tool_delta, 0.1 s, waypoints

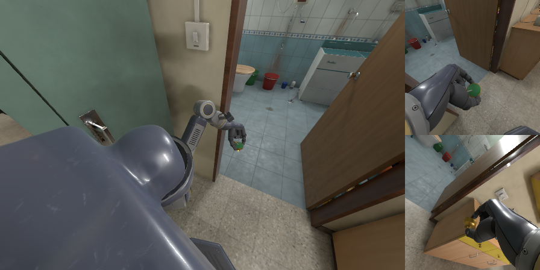R 571 444 -186, 39 91 16, 47 -34 81, 12, tips 15 29 125, 15 66 125, 7 45 63, -10 43 56, -22 41 51. L 165 463 399, 29 87 -41, -82 0 -57, 22, tips 15 -21 124, 15 -71 126, 6 -45 62, -10 -43 56, -22 -42 51. Base. Head 55 45. Camera 1418, 0 71 71, 100 0 0

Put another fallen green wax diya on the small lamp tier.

R491513466500500500488t501515496i502486496m500500500r500500500l501499500 L519500467500500499485t501486497i502513497m500501500r500501500l500500500 B500500500 E499500
